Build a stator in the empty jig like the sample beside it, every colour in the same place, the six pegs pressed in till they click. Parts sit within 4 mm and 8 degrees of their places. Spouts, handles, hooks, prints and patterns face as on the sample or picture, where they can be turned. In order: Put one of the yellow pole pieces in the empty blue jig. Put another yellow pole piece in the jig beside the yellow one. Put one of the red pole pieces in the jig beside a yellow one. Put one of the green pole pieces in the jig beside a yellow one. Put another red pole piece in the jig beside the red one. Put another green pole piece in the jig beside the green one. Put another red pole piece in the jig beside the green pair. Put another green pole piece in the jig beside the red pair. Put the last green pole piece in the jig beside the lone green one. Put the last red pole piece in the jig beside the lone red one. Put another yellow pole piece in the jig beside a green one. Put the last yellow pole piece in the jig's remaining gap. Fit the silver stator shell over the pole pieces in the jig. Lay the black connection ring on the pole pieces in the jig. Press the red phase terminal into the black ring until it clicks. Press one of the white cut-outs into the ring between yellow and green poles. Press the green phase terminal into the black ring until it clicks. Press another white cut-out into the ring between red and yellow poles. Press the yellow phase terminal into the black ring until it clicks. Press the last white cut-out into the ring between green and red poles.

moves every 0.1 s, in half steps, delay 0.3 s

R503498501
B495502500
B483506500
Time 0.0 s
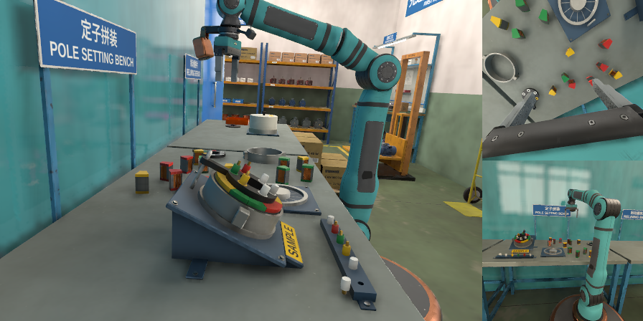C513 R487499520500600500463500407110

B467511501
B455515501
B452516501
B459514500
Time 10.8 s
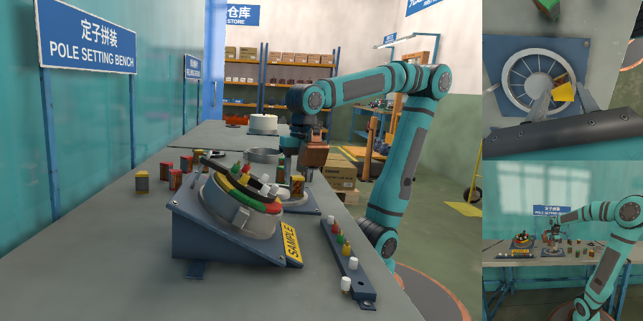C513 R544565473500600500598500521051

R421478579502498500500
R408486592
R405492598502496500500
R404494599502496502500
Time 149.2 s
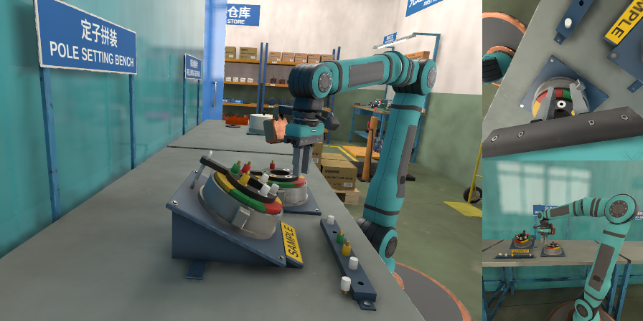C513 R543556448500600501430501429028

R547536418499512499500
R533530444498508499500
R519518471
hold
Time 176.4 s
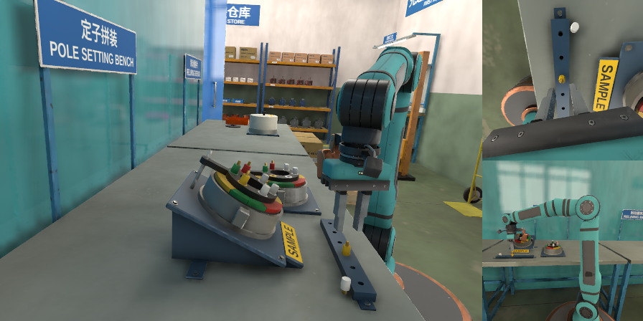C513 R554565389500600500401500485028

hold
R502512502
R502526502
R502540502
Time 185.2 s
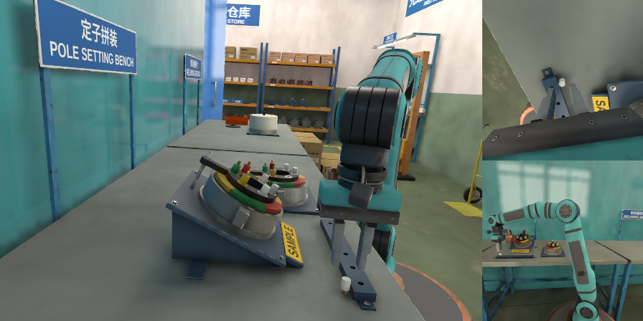C513 R546568364500600500401500511028

R502516502
R502534502
R502544502
R502536502
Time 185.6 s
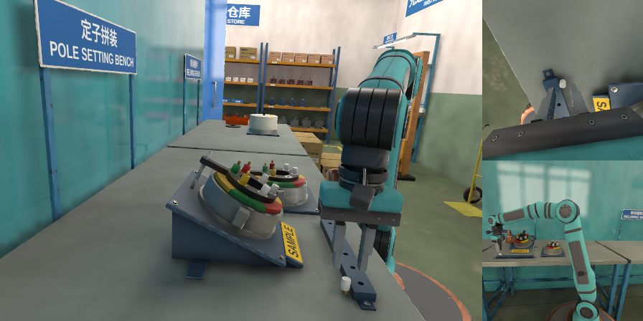C513 R546568364500600500401500511028

R502520502
hold
hold
hold
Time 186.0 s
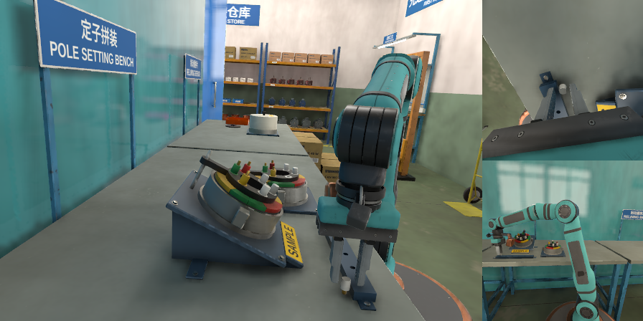C513 R546575364500600500401500511028

R502498502500500500472
hold
hold
hold
hold
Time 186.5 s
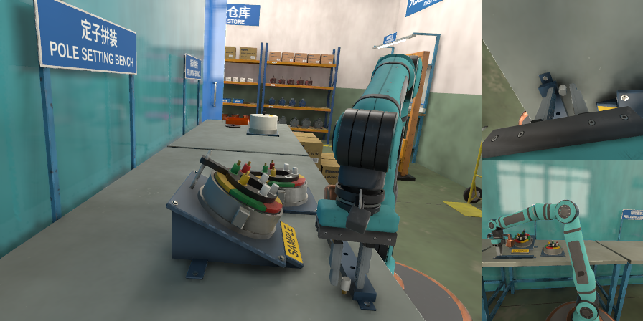C513 R546576364500600500401500511014

hold
R502478502
R501458508
R498442536
R494440569
R492444604
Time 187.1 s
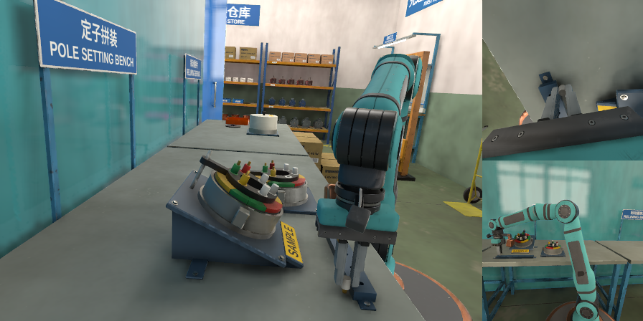C513 R546573364500600500401500511013

R490452622
R489460634
R488466638
R486470639
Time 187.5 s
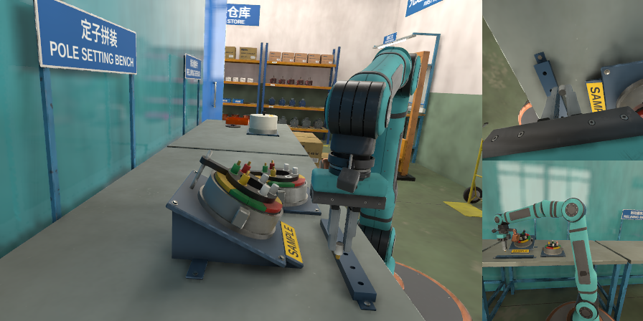C513 R545565376500600499401500511013

R486472639
R488474638
R488476640
R488478640
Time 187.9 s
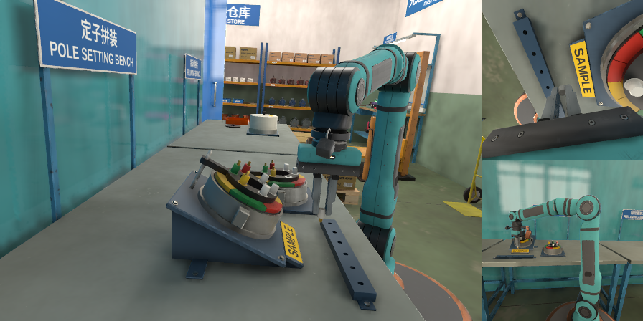C513 R542559400500600499401500511013

R486480641
R486480641
R486480641
R488482638
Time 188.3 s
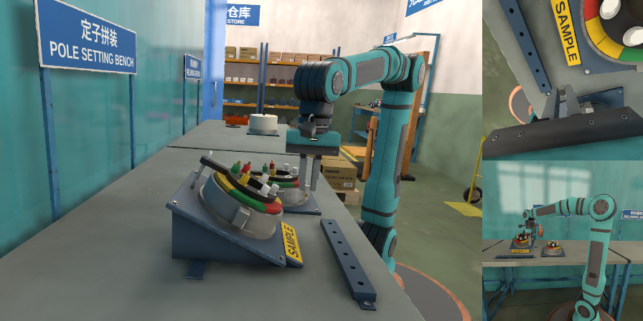C513 R539555427500600499401501511013

R489486630
R490492606
R492498575
R497502541
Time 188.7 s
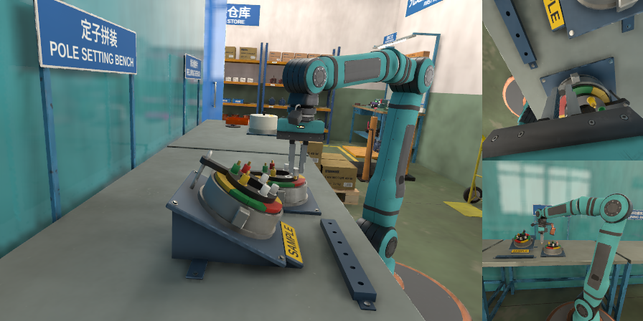C513 R537552451501600499401501511013

hold
R500498504
hold
hold
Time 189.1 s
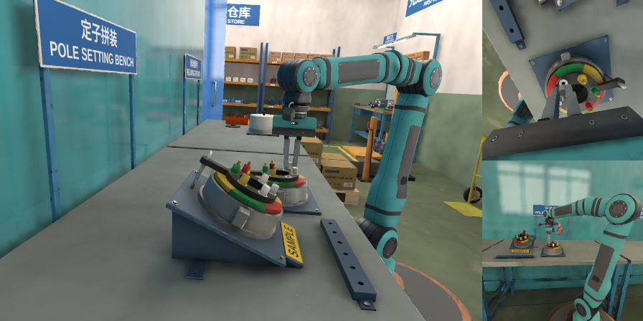C513 R536552461500600500401500511013

R502506500
R502514500
R502520500498500498500
R500522500
R500522500
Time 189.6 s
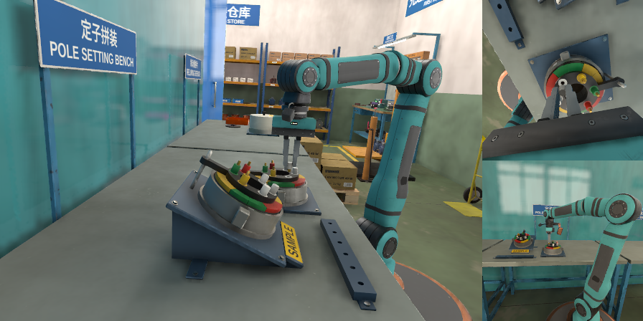C513 R536553461500600500401500511013

R502524502
R502528502
R502532502
R502530500
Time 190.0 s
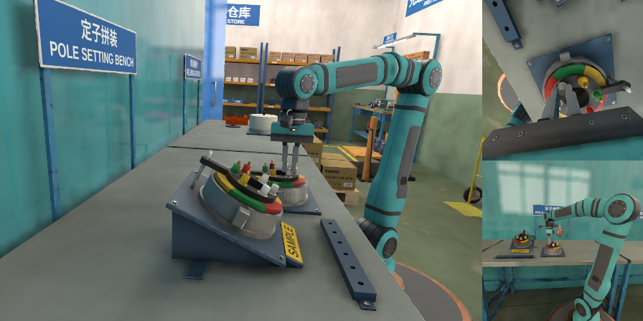C513 R535558461501600499401501511013

hold
R502514500
R502502500
R502500500
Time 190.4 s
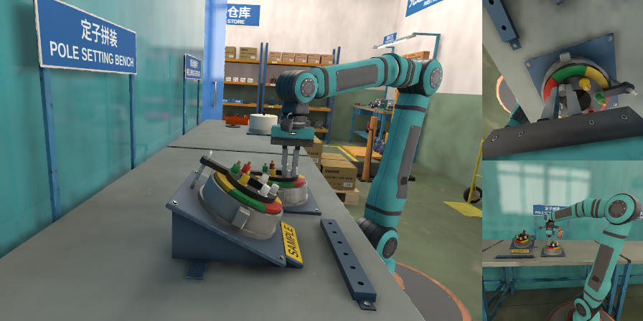C513 R536559461500600498401500511014

hold
hold
R502500502502500500515
hold
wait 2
